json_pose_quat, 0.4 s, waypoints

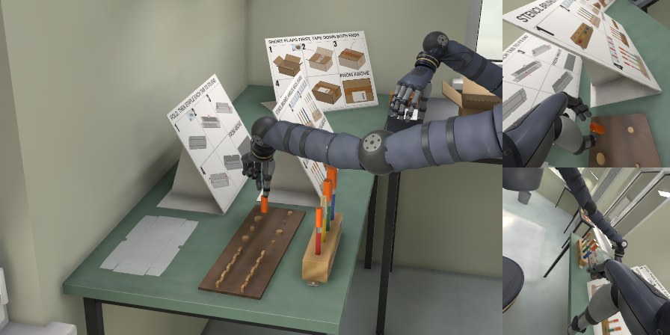R 370 -301 1023, 6 20 -98, 28 94 20, 96, tips 15 -12 123, 21 106 124, 4 106 125, -13 107 122, -28 104 102. L 704 -22 874, -1 0 -100, -50 87 0, 31, tips 15 -24 124, 23 -70 125, 6 -70 125, -10 -40 66, -21 -39 59. Base. Camera 175 1544 1618, 31 -87 -38, -94 -34 0
{"right": {"position": [0.370, -0.301, 1.023], "rotation": [0.017, 0.142, 0.984, 0.102], "gripper": 0.096, "thumb": [0.015, -0.012, 0.123], "index": [0.021, 0.106, 0.124], "middle": [0.004, 0.106, 0.125], "ring": [-0.013, 0.107, 0.122], "little": [-0.028, 0.104, 0.102]}, "left": {"position": [0.704, -0.022, 0.874], "rotation": [0.004, 0.258, -0.966, 0.001], "gripper": 0.031, "thumb": [0.015, -0.024, 0.124], "index": [0.023, -0.070, 0.125], "middle": [0.006, -0.070, 0.125], "ring": [-0.010, -0.040, 0.066], "little": [-0.021, -0.039, 0.059]}, "base": [0.000, 0.000, 0.000]}

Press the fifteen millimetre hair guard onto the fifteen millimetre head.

{"right": {"position": [0.370, -0.300, 1.023]}, "left": {"position": [0.703, -0.023, 0.863], "rotation": [0.001, 0.266, -0.964, 0.003], "thumb": [0.016, -0.025, 0.124], "middle": [0.006, -0.070, 0.126], "little": [-0.022, -0.039, 0.060]}}
